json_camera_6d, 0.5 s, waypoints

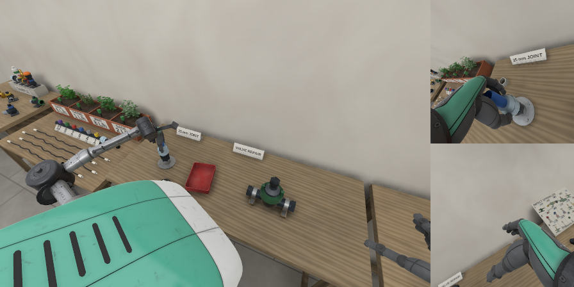R 382 189 413, -18 -35 92, 90 -44 1, 96, tips 15 -12 123, 21 106 124, 4 106 125, -13 107 122, -28 104 102. L -254 12 925, 4 73 69, 23 66 -71, 45, tips 15 -17 124, 24 -76 126, 6 -77 125, -10 -40 66, -22 -39 60. Base. Camera 748, -4 -73 -68
{"right": {"position": [0.382, 0.189, 0.413], "rotation": [-0.398, -0.831, -0.389, 0.900, -0.436, 0.012], "gripper": 0.096, "thumb": [0.015, -0.012, 0.123], "index": [0.021, 0.106, 0.124], "middle": [0.004, 0.106, 0.125], "ring": [-0.013, 0.107, 0.122], "little": [-0.028, 0.104, 0.102]}, "left": {"position": [-0.254, 0.012, 0.925], "rotation": [0.973, -0.187, 0.137, 0.228, 0.661, -0.715], "gripper": 0.045, "thumb": [0.015, -0.017, 0.124], "index": [0.024, -0.076, 0.126], "middle": [0.006, -0.077, 0.125], "ring": [-0.010, -0.040, 0.066], "little": [-0.022, -0.039, 0.060]}, "base": [0.000, 0.000, 0.000]}

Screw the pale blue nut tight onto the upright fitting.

{"right": {"position": [0.382, 0.189, 0.413], "rotation": [-0.398, -0.831, -0.390, 0.900, -0.437, 0.012], "gripper": 0.096, "thumb": [0.015, -0.012, 0.123], "index": [0.021, 0.106, 0.124], "middle": [0.004, 0.106, 0.125], "ring": [-0.013, 0.107, 0.122], "little": [-0.028, 0.104, 0.102]}, "left": {"position": [-0.253, 0.012, 0.925], "rotation": [0.689, -0.514, 0.510, 0.724, 0.456, -0.518], "gripper": 0.022, "thumb": [0.015, -0.022, 0.124], "index": [0.024, -0.072, 0.126], "middle": [0.007, -0.072, 0.126], "ring": [-0.010, -0.040, 0.066], "little": [-0.021, -0.039, 0.060]}, "base": [0.000, 0.000, 0.000]}
